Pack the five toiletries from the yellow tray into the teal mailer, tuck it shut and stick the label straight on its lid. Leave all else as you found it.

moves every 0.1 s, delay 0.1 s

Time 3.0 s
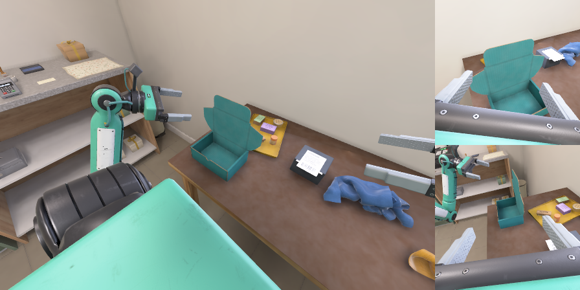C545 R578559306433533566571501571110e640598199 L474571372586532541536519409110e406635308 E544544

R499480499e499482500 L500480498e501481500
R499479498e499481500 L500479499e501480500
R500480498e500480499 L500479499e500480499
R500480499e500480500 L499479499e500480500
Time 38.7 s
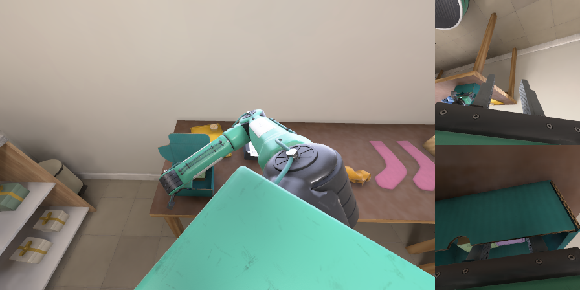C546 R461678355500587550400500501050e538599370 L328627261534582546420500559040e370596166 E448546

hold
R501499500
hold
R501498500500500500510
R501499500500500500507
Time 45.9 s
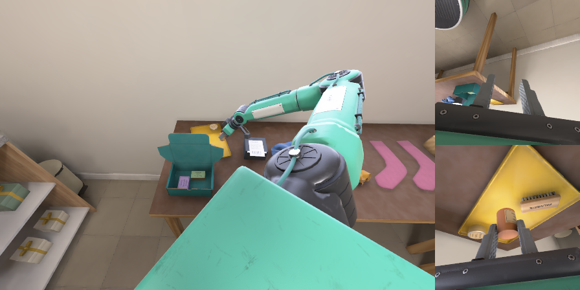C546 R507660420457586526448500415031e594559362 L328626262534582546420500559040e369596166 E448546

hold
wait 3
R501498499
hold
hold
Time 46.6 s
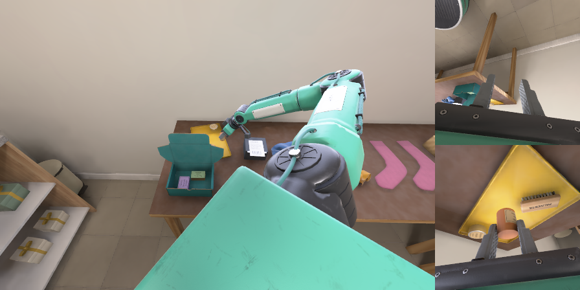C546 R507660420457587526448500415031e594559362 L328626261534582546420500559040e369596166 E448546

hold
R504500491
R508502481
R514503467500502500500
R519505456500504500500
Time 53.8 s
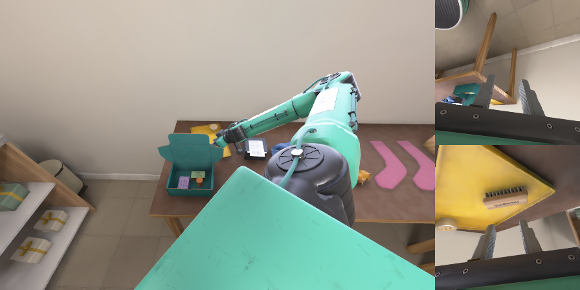C546 R493663408439571535450500414039e592561364 L328627261534582546420500559040e369596166 E448546

R500502499500499500540
R499504499500500500540
R498507499500501500540
R498510500500501500528
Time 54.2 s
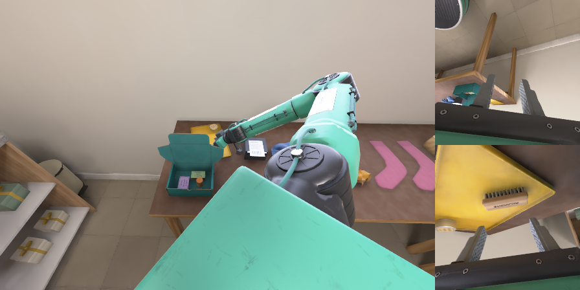C546 R493664408438571535450499413079e591562364 L328627262534582546420500559040e369596166 E448546

R498512500
R497513500
R496517501e488511506
R495520502e485513507
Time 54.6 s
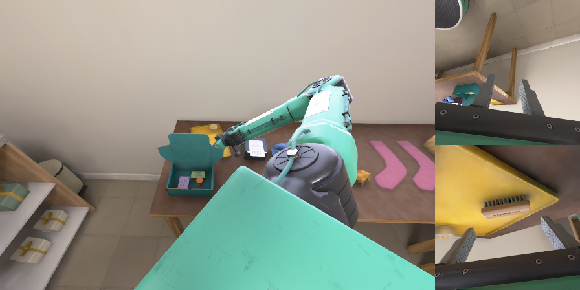C546 R491670408439571535450499414107e588566365 L328627262534582546420500559040e369596166 E448546

R495518503e487515505
R497514501
R499507499
hold
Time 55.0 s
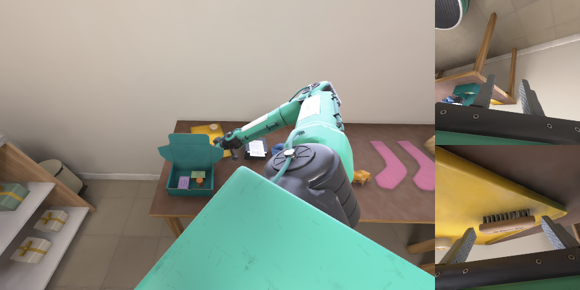C546 R489678409439571535450499414107e584571367 L328627261534582546420500559040e370596166 E448546

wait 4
R500499499
hold
hold
hold
R500499499501500500474
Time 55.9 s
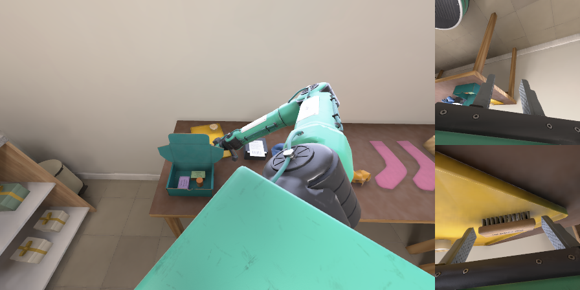C546 R489678410439571535449499414107e583571367 L328627261534582546420500559040e369596166 E448546

hold
hold
R501499499
R501496499
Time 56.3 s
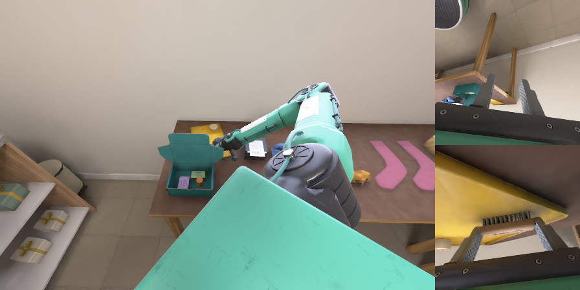C546 R489678410439571536449500414084e583572367 L328627261534582546420500559040e369596166 E448546

R501490499500500500496
R502481498
R505472496
R507470495
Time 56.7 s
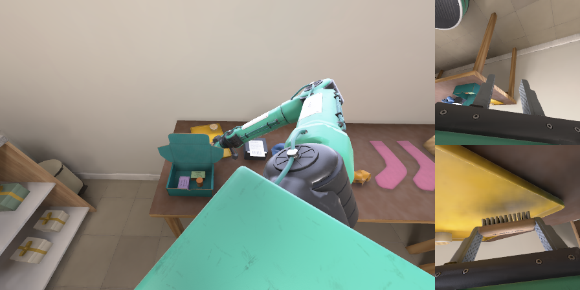C546 R490673409439571536449500414084e585568367 L328627261534582546420500559040e369596166 E448546

R507475495
R504484496
R501493498
hold
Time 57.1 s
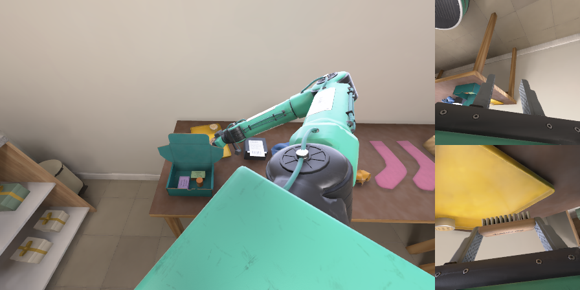C546 R492664408439571536449500414084e590562365 L328627262534582546420500559040e369596166 E448546

hold
hold
R508494497500501500500
R518489494500502500500
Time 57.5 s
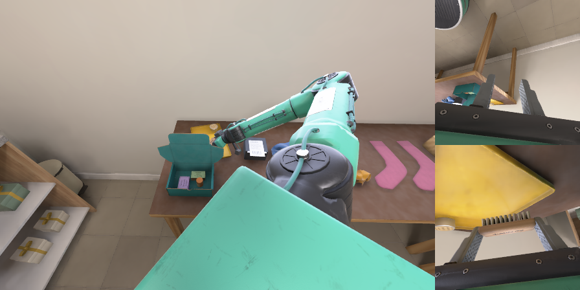C546 R492663408439571536449500414084e591562364 L328627261534582546420500559040e369596166 E448546

R531483489500504501500
R540479483500505501500
R545477477500506500500e537480469
R546479471500506500500e538482463
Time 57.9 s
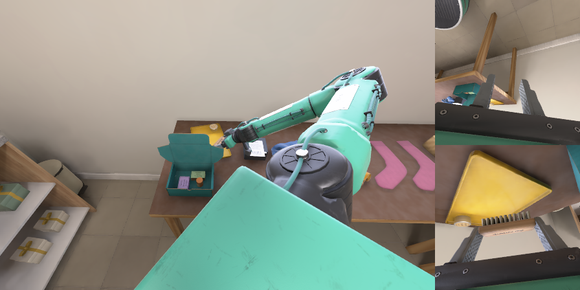C546 R506656402441570540444500417084e601555357 L328626261534582546420500559040e369596166 E448546

R544481466500507500500e537483459
R540484462500509500500
R534489458500511500500
R524495457500513500500
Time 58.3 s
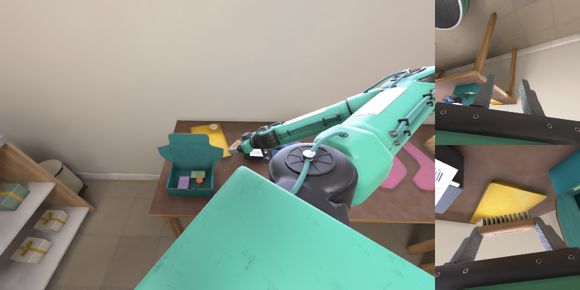C546 R525648387447571547433500425084e618548338 L328627262534582546420500559040e369596167 E448546

R505505461500514500500
R487513467499514500500e490521518
R472517476499514500500e468520551
R464517483499514500500e446519570 Le500502501
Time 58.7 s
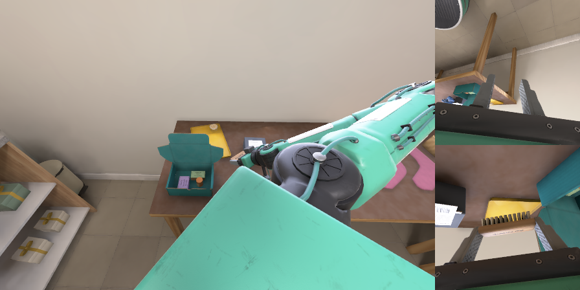C546 R524651372458571557419499441084e622553333 L328626262534582546420500559040e369596167 E448546

R461512487500514500500e429516575
R460505489501515499500
R458501490500517499500e416521555
R452499491500518500500e418531540
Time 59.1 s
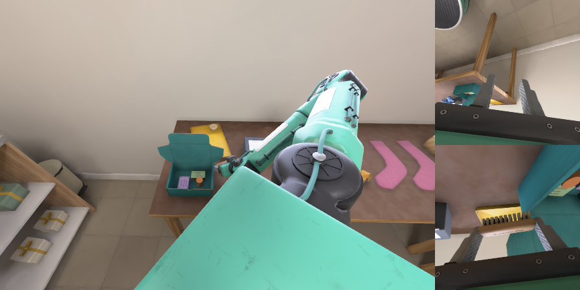C546 R507655366472571565408500461084e594560362 L328626262534582546420500559040e369596167 E448546

R450500491500519500500e418535528
R450504495500519500500e419530520
R454507498500518500500e426525511
R467508500500514500500e448518504
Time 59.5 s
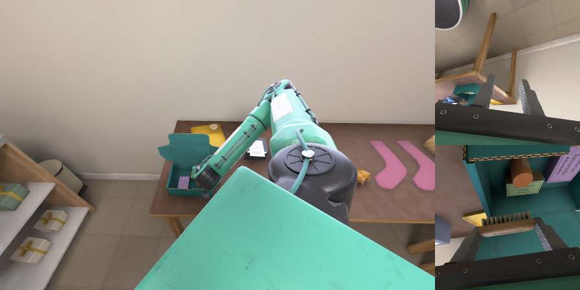C546 R485657364492571570401500489084e558574376 L328627262534582546420500559040e370596166 E448546

R480507500500509501500e468512500
R492504500500504501500
R499501500
hold
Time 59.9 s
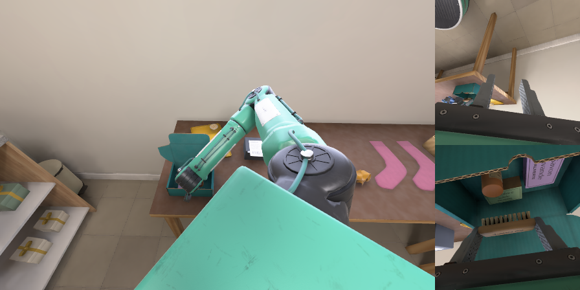C546 R478660364501571571400500501084e543579377 L328627261534582546420500559040e370596166 E448546

hold
hold
hold
R501499500
R501499501
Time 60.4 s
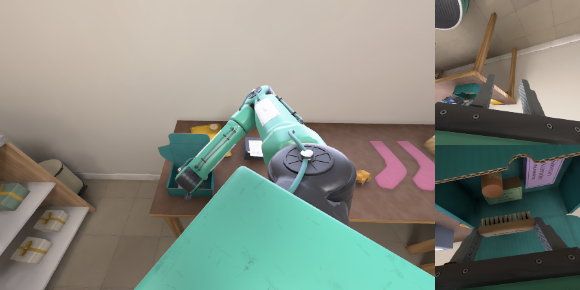C546 R477660364500571571400500501084e543579377 L328627261534582546420500559040e370596166 E448546

hold
hold
hold
R502507504
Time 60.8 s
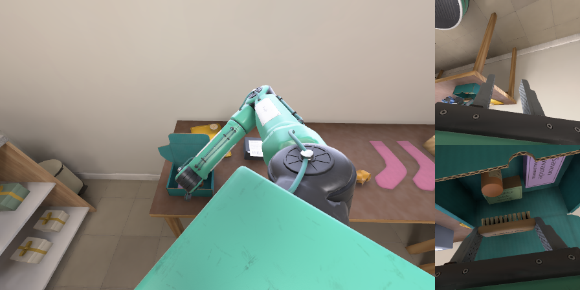C546 R477660365500571571400500501084e543579377 L328627261534582546420500559040e370596166 E448546

R502515509
R501522509
R500525506
R501520503e493508498
